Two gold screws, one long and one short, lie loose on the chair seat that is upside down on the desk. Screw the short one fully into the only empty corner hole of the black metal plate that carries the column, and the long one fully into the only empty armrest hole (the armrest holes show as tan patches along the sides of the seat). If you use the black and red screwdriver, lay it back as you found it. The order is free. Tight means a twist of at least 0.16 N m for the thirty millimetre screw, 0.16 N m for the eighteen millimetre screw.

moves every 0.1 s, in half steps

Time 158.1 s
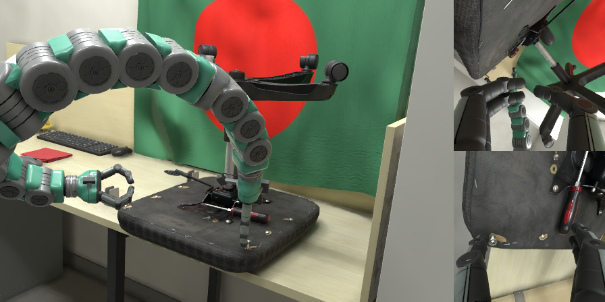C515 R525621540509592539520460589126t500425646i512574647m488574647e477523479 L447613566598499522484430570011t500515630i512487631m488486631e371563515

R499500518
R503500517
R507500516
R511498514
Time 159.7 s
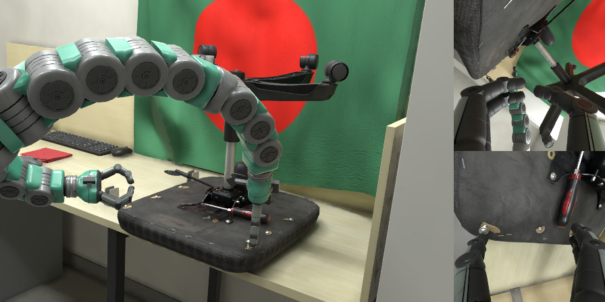C515 R531621540509591539520460589126t500422644i512574647m488574647e480526480 L447613566598499522484430570011t500515630i512487631m488486631e371563515

R488500489
R487500493t500499500
R488500498t500503502
R488498500t500504502
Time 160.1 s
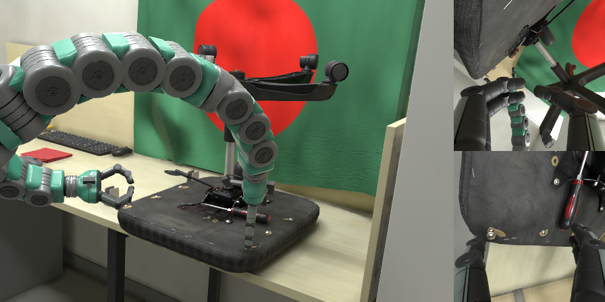C515 R528622539509592539520460589126t500422644i512574647m488574647e479525479 L447613566598499522484430570011t500515630i512487631m488486631e371563515

R487498504
R486498508t500503501
R488500512
R491500515t500503501
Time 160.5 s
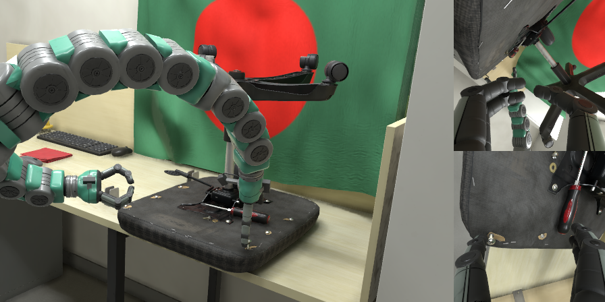C515 R526621540509592539520460589126t500423645i512574647m488574647e478524479 L447613566598499522484430570011t500515630i512487631m488486631e371563515

R495502515
R499500516t500504502
R505500515t500504502
R510500514t500505502
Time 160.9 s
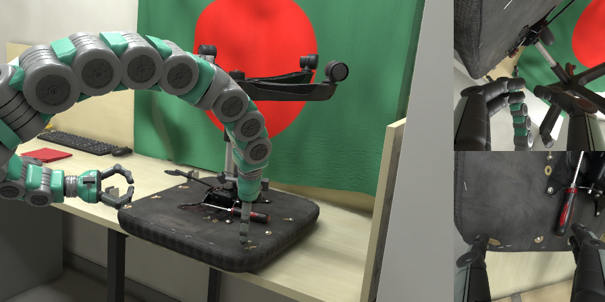C515 R525621543509592539520460589126t500424645i512574647m488574647e477524482 L447613566598499522484430570011t500515630i512487631m488486631e371563515

R514500511
R517498507
R520500504t500499500
R518502499t500498499
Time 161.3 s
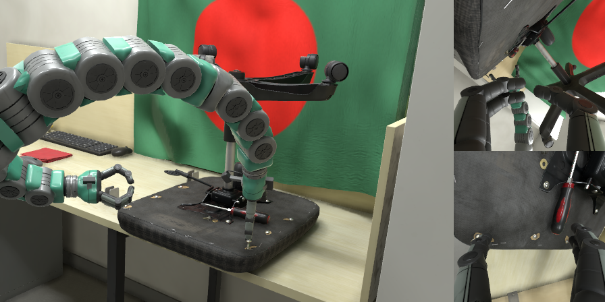C515 R528621545509592539520460589126t500429647i512574647m488574647e479526484 L447613566598499522484430570011t500515630i512487631m488486631e371563515

R515502495t500497499
R512502490
R509502487t500496498
R507500485
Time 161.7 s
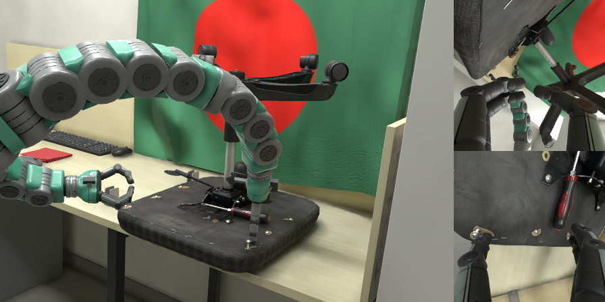C515 R531621543509591539520460589126t500429647i512574647m488574647e480527483 L447613566598499522484430570011t500515630i512487631m488486631e371563515

R503500484t500494498
R499500484t500493497
R493500484t500493497
R489500486
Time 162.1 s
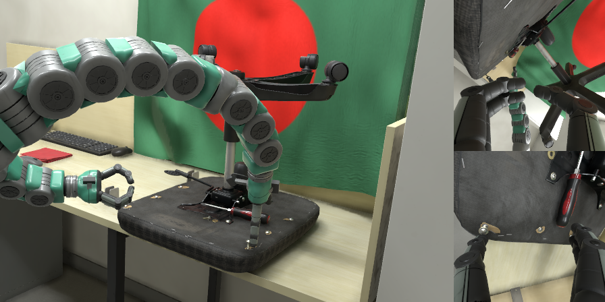C515 R531621540509591539520460589126t500423644i512574647m488574647e480526480 L447613566598499522484430570011t500515630i512487631m488486631e371563515

R488502489
R487500493
R486498497t500503501
R485498501t500503502
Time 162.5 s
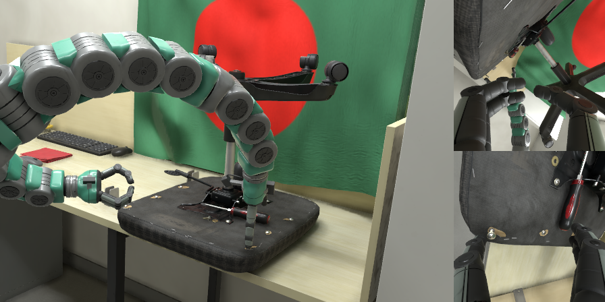C515 R528622539509592539520460589126t500422644i512574647m488574647e479525478 L447613566598499522484430570011t500515630i512487631m488486631e371563515

R487500506
R488500508t500502501
R490500510
R491500513t500503501
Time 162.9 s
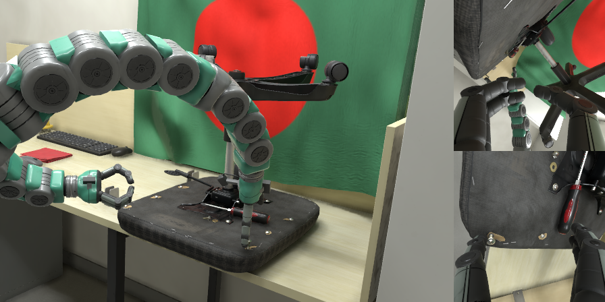C515 R526622540509592539520460589126t500422644i512574647m488574647e478524479 L447613566598499522484430570011t500515630i512487631m488486631e371563515

R495500515t500504501
R499500516
R505500515t500505502
R510500514
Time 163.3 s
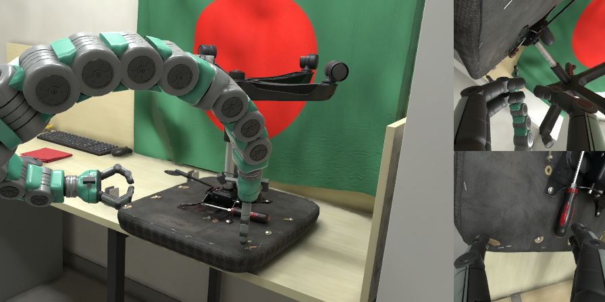C515 R526622544509592539520460589126t500426646i512574647m488574647e477525482 L447613566598499522484430570011t500515630i512487631m488486631e371563515

R514500511
R517500507
R520500504t500499500
R518500499
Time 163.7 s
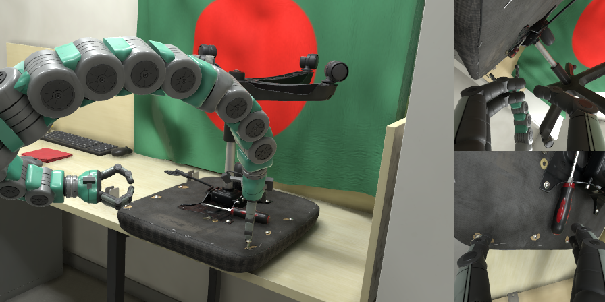C515 R528621545509592539520460589126t500429647i512574647m488574647e479526484 L447613566598499522484430570011t500515630i512487631m488486631e371563515

R511502498t500497499
Rt500497499
Rt500496499
Rt500496498
Rt500496498
Rt500495497
hold
Rt500494497
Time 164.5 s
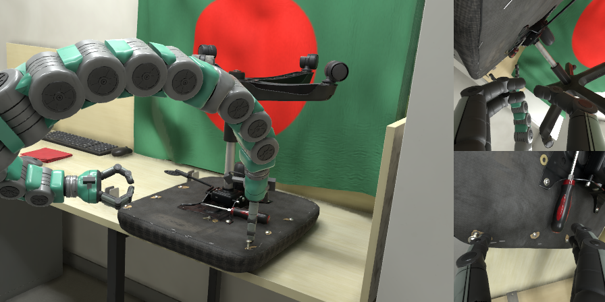C515 R530621545509591539520460589126t500427646i512574647m488574647e479527484 L447613566598499522484430570011t500515630i512487631m488486631e371563515

Rt500497498i500498500m500498500
R500488500498494500500t500505499i500492500m500493500
R501474504498486498500t500511500i500488500m500489500
R503474505497476495500t500511500i500489500m500489500
R506486503495470495500t500509500i500489500m500490500
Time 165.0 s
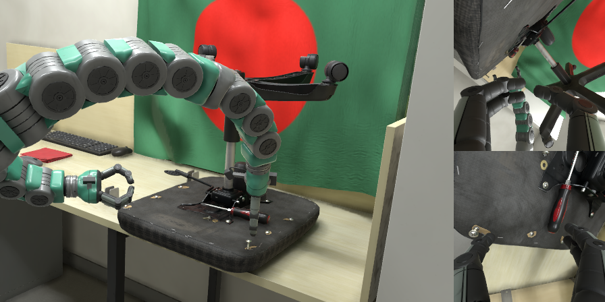C515 R530618545507592539514460591112t500435646i512564647m488565647e479526484 L447613566598499522484430570011t500515630i512487631m488486631e371563515

R504498503493466495500t500506500i500489500m500490500
R500502502493466495500t500505500i500489500m500489500
R502498500495466493500t500505500i500489500m500490500
R500498498495466493500t500506499i500489496m500489498
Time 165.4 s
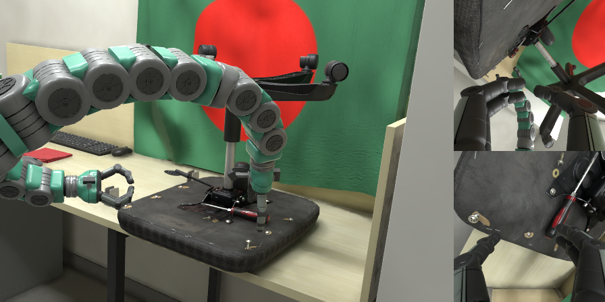C515 R530617546502593536487465593089t500444646i512549647m488550647e481528487 L447613566598499522484430570011t500515630i512487631m488486631e371563515

R500502498495466495500t500508500i500489492m500489494
R500504498493466495500t500508499i500488486m500488488
R503504496493466495500t500509497i500489487m500488486
R502498498495466493500t500509494i500489492m500489490
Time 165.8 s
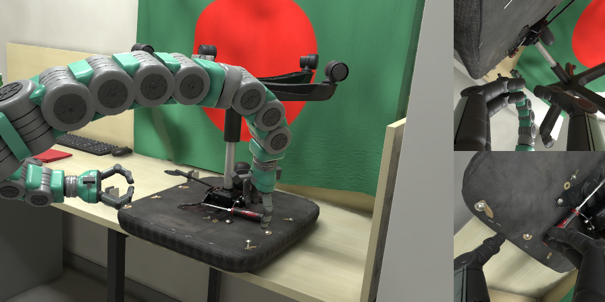C515 R530618545498595532463470588062t500454645i512533634m488534636e483530489 L447613566598499522484430570011t500515630i512487631m488486631e371563515

R500500498495466495500t500509490i500490497m500490495
R498502498493466495500t500511487i500490499m500491498
R501502496493466493500t500510490i500489499m500489499
R501502494495466493500t500508495i500495500m500495500
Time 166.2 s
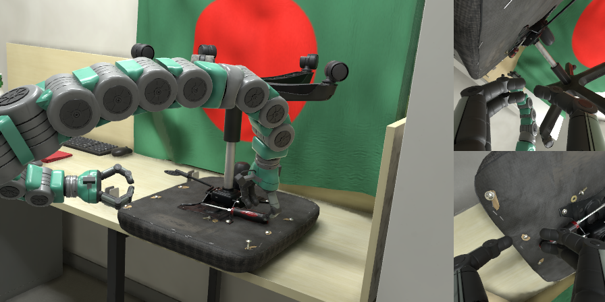C515 R530618544495596527444474579040t500466633i512522631m488524631e484532492 L447613566598499522484430570011t500515630i512487631m488486631e371563515

R500504492495466495500t500506498i500495500m500495500
R500506492493466495500t500505500m500496500
R500504492493466495500t500505500m500496500
R500502492495466495500t500507500
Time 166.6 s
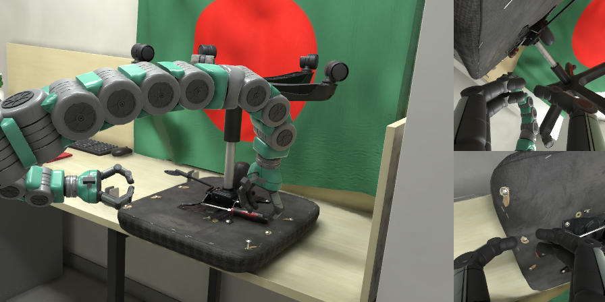C515 R530619543493597521424481562025t500475630i512516631m488517631e485534494 L447613566598499522484430570011t500515630i512487631m488486631e371563515

R500502490495466495500t500506500
R498502489493466493500t500505500
R498504489493466493500t500500499i500499500m500499500
R498504487495466495500t500502498i500497499m500497499
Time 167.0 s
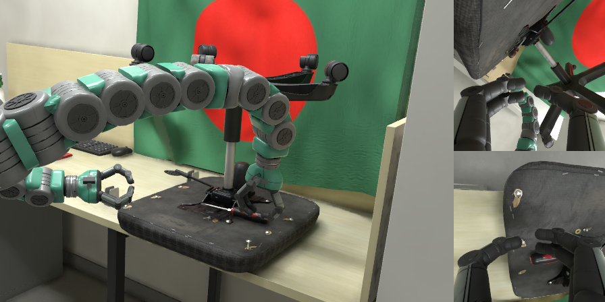C515 R530620540493599515410487542018t500481629i512516631m488516631e485534495 L447613566598499522484430570011t500515630i512487631m488486631e371563515

R499506484495466495500t500501500i500499500m500499500
R497506483495466493500t500504499i500498499m500498499
R495506483493466493500t500502501i500501500m500501500
R496506479493466495500
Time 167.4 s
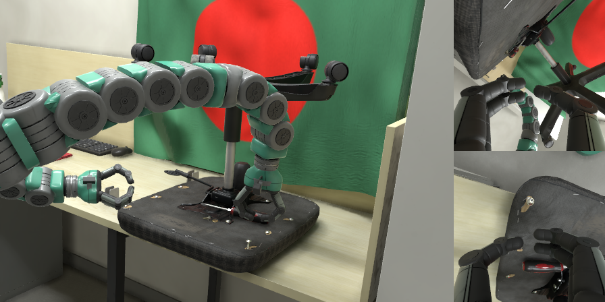C515 R529621537494599510402492519014t500483629i512514630m488514630e484533495 L447613566598499522484430570011t500515630i512487631m488486631e371563515

R494510477493466495500
R492510476493466495500
R492510476493466495500
R495510475495466495500
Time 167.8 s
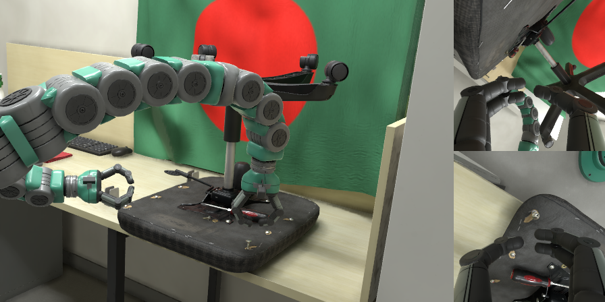C515 R528622532496600505400496498015t500483629i512515630m488515630e482531494 L447613566598499522484430570011t500515630i512487631m488486631e371563515

R493512472495466495500
R492512470495468495500
R494510478495478495500
R496512491
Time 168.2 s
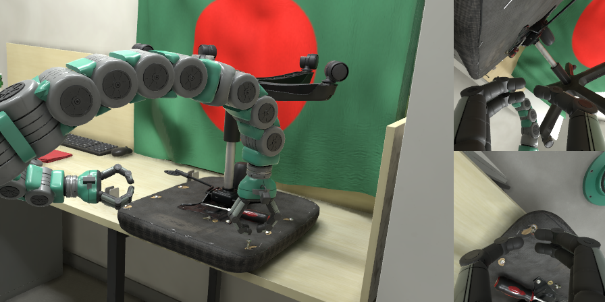C515 R527625526500600500403500474015t500483629i512515630m488515630e480528493 L447613566598499522484430570011t500515630i512487631m488486631e371563515

R496516499
R498516500
R498514500
R496514499
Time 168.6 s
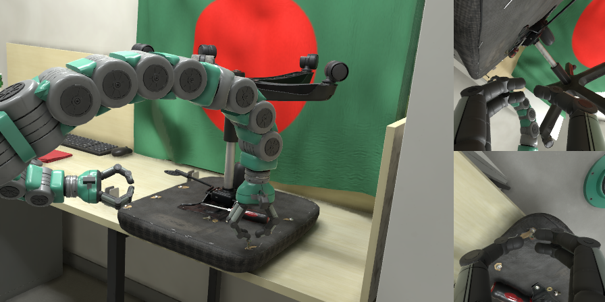C515 R526628526500600500404500474015t500483629i512515630m488515630e480530493 L447613566598499522484430570011t500515630i512487631m488486631e371563515

R496514499
R498514500
R498514500
R498514500
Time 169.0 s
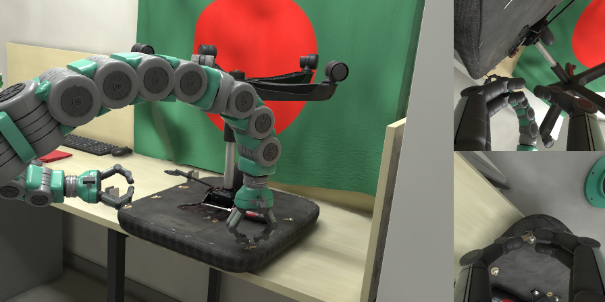C515 R526631526500600500403500474015t500483629i512515630m488515630e480531494 L447613566598499522484430570011t500515630i512487631m488486631e371563515

hold
R500504500
hold
hold
Rt500502500i500499500m500499500
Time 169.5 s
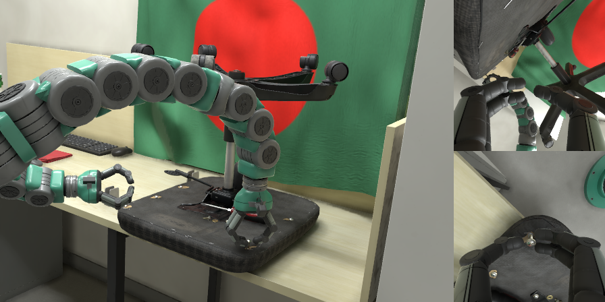C515 R526632526500600500403500474015t500483629i512515630m488515630e480532494 L447613566598499522484430570011t500515630i512487631m488486631e371563515

R502498500502508500500t500505500i500496500m500495500
R502498500502548500500
R500500498500590500500t500504500i500495500m500495500
R498500498500614500500t500504500i500495500m500501500
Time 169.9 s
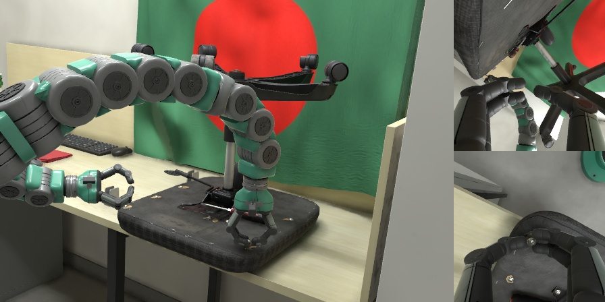C515 R526632525500600500401500515006t500488630i512511630m488511631e481532493 L447613566598499522484430570011t500515630i512487631m488486631e371563515

R499500496500620500500t500499500i500495500
R498500498500622502500t500500499i500500499m500498499
R498502498500622502500t500503497i500499498m500494497
R498502500500622500500t500507495i500496497m500492496
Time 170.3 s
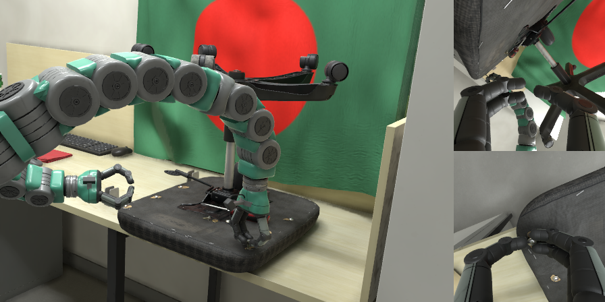C515 R525632525500600500447500585003t500489628i512509629m488510630e480531493 L447613566598499522484430570011t500515630i512487631m488486631e371563515

R498500500500622500500t500508495i500494497m500492497
R498500500500620500500t500507496m500493497
R498502500500620502500t500505498i500497499m500495498
R496506501500622502500t500502501i500500502m500499501
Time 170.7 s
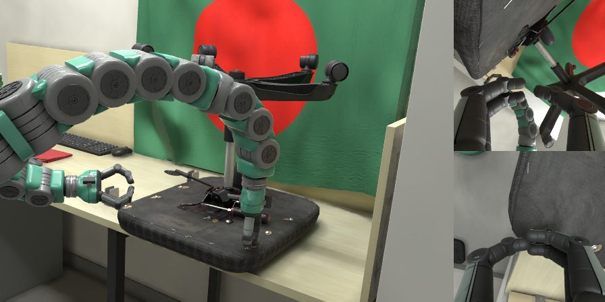C515 R525632525500600501518499598000t500493626i512504627m488504627e480531493 L447613566598499522484430570011t500515630i512487631m488486631e371563515

R498506502500622502500t500499502i500502502m500502502
R497506504500622500500
R497506504500622500500i500503502
R499506504500620502500
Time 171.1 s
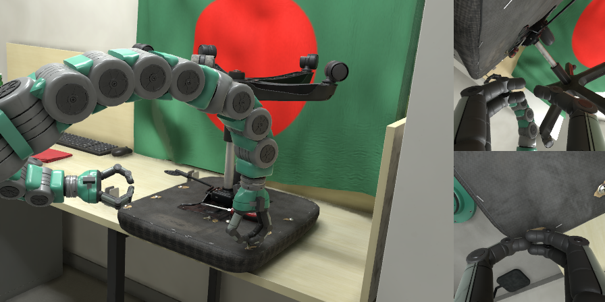C515 R524632525500600501591499541000t500493626i512503627m488505628e479530493 L447613566598499522484430570011t500515630i512487631m488486631e371563515

R499508504500620502500
R501508504500622502500
R501508504500622502500
R504508503500622502500
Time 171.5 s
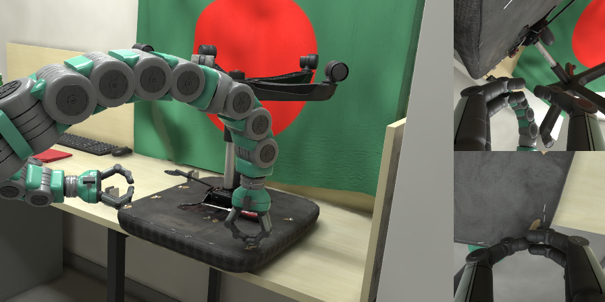C515 R524632526500600501595500468000t500492627i512503628m488505628e479530493 L447613566598499522484430570011t500515630i512487631m488486631e371563515

R504508503498622502500
R504508501498622502500
R506508501500622500500
R506508499500622500500
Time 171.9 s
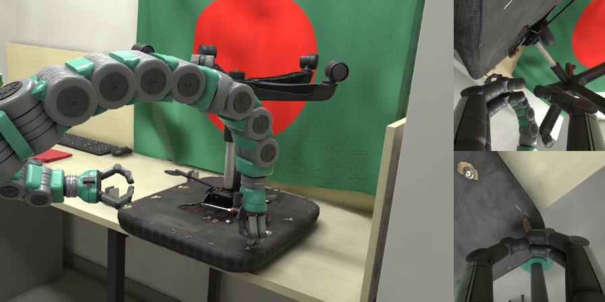C515 R524632526500600500538500407000t500492627i512504628m488506628e480531494 L447613566598499522484430570011t500515630i512487631m488486631e371563515

R504508499500622500500
R505508497500618500500m500500501
R505508497500582500500t500499501i500504502m500502501
R503508496500532502500t500495502i500508503m500506502
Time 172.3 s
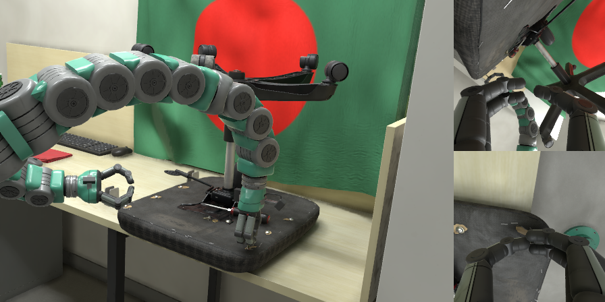C515 R525632527500600501461501408000t500492627i512504627m488507628e480531494 L447613566598499522484430570011t500515630i512487631m488486631e371563515

R501508496500468502500t500492503i500511503m500509502
R498508498500416500500t500492503i500512504m500509503
R498506498500386498500t500495501i500513504m500510504
R498500500500378498500t500498500i500506501m500504501
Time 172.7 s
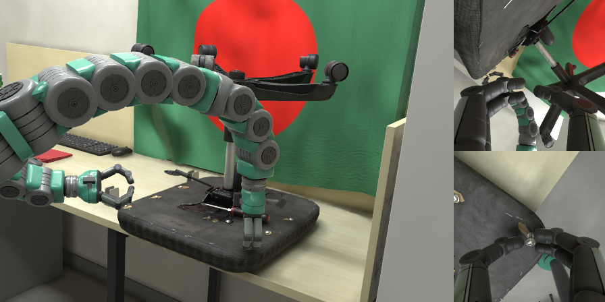C515 R525633526500600500519500402016t500483630i512516631m488516631e480532494 L447613566598499522484430570011t500515630i512487631m488486631e371563515

R498498498500378500500i500501500m500501500
R498500498500380500500
R498500500500378500500m500499500
R498500500500378500500
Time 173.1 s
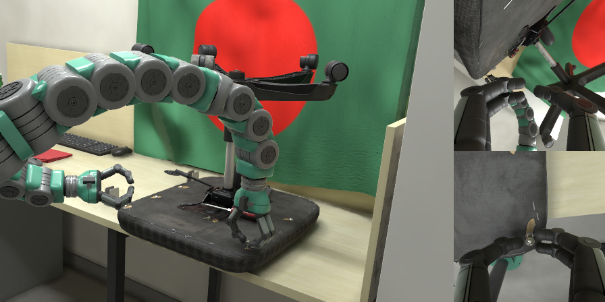C515 R525632526500600500586500450016t500483629i512516630m488516631e480531494 L447613566598499522484430570011t500515630i512487631m488486631e371563515

R498500498500380500500
R499500496500380500500
R499500496500378500500
R500502498500378500500
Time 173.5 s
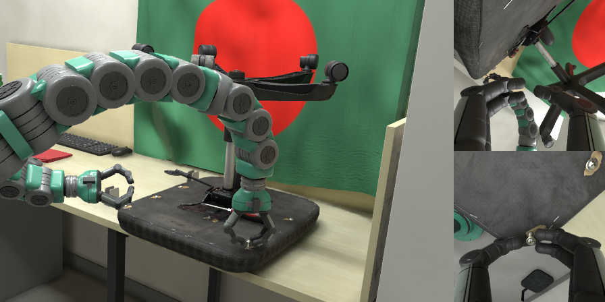C515 R524632525500600500595500532016t500483629i512516630m488515631e480531493 L447613566598499522484430570011t500515630i512487631m488486631e371563515

R500502498500378500500
R502502498500380500500
R503500496500378500500
R503500496500378500500
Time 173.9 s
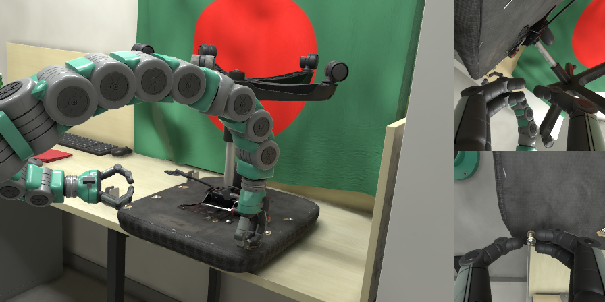C515 R525633525500600500537500593016t500483629i512516630m488515631e480531493 L447613566598499522484430570011t500515630i512487631m488486631e371563515

R502500498500380500500
R504500501500380500500
R504500501500380500500
R504500501500378500500
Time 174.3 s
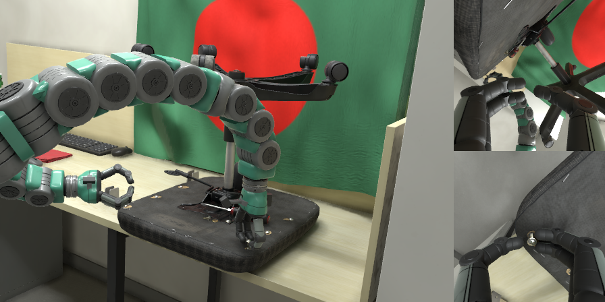C515 R525633525499600500455500589016t500483629i512516630m488515631e480532493 L447613566598499522484430570011t500515630i512487631m488486631e371563515

R502500502500378498500
R502498502502380498500
R502498502500380500500
R502500502500378500500
